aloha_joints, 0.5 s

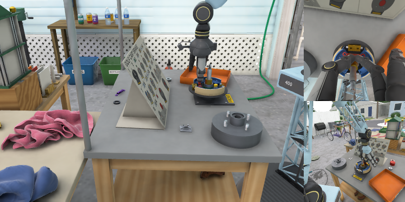R joints 24 16 -8 124 4 41 81, 494 -262 115, -1 1 -100, -43 -90 0, 0, tips 0 -9 176, 30 111 168, 0 10 178, -30 116 165. Torso joints 449. Base. Camera 1135 708 555, -35 -83 -44, -92 39 -1
[0.416, 0.284, -0.147, 2.160, 0.068, 0.714, 1.406, 0.00, 0.000, -0.009, 0.176, 0.030, 0.111, 0.168, 0.000, 0.010, 0.178, -0.030, 0.116, 0.165, 0.449, 0.000, 0.000, 0.000]

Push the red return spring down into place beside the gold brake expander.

[0.417, 0.321, -0.145, 2.172, 0.079, 0.665, 1.397, 0.00, 0.000, 0.005, 0.168, 0.030, 0.117, 0.163, 0.000, -0.012, 0.167, -0.030, 0.111, 0.168, 0.449, 0.000, 0.000, 0.000]
